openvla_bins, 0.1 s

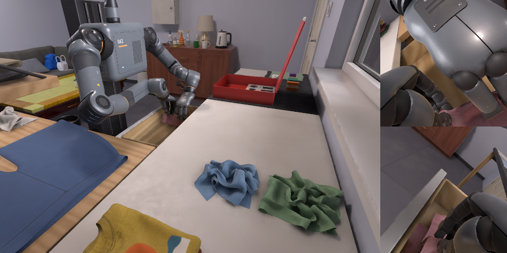R -128 -74 1172, 1 88 48, 39 -44 81, 0, tips 15 46 120, 25 59 124, 6 61 125, -13 55 121. L -44 -53 1133, -1 89 46, 39 -42 82, 0, tips 17 -45 121, 25 -58 124, 6 -56 124, -13 -52 121. Base. Camera 1199, 0 -88 -47

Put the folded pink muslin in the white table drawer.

128 130 128 128 128 128 0 128 128 128 128 128 128 128 128 128 128 128 128 127 130 128 128 128 128 0 128 128 128 128 128 128 128 128 128 128 128 128 128 128 128
